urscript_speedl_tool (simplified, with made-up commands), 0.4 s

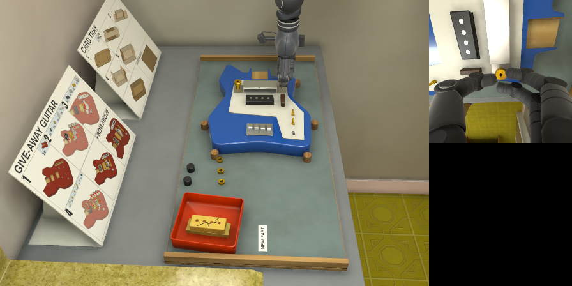R 180 819 1191, 0 100 -1, 19 1 98, 6, tips 0 -18 159, 15 18 161, -15 3 157. Base. Camera 911, -3 67 74, 100 5 0

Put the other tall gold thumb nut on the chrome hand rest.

speedl(in_tool([0.000, -0.001, 0.020, 0.00, 0.00, 0.00]), a=5)
rq_move(255)
set_thumb([0.000, 0.000, 0.000])
set_index([0.000, 0.000, 0.000])
set_middle([0.000, 0.000, 0.000])
set_base([0.000, 0.000, 0.000])
